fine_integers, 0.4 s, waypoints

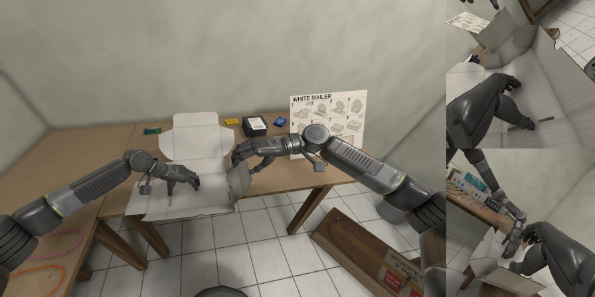R 439 -146 960, 6 59 -81, 8 80 59, 57, tips 15 11 124, 21 83 125, 4 83 125, -12 83 122, -27 86 109. L 497 73 796, 1 -2 -100, -12 99 -2, 91, tips 15 5 125, 21 -99 126, 5 -103 125, -12 -100 121, -28 -98 106. Base. Head -10 38. Camera 113 -16 1350, 73 -13 -67, -17 -99 1
43903,-14556,96042,1422,29517,9661,5713,1521,1124,12436,2142,8341,12495,439,8334,12527,-1240,8350,12155,-2724,8611,10922,49676,7295,79621,-1906,31232,-275,9091,1457,532,12494,2104,-9855,12551,467,-10262,12540,-1224,-9973,12132,-2765,-9799,10566,0,0,0,-1701,6595

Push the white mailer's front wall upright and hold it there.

44176,-15091,97150,1472,29819,8888,5736,1521,1079,12436,2138,8347,12492,444,8320,12527,-1236,8359,12155,-2747,8603,10919,49431,7339,78872,-1939,31331,-70,6642,1544,-1708,12705,2100,-8655,12707,445,-9366,12528,-1219,-9959,12134,-2796,-9925,10471,-1,-19,-3,-1690,6592
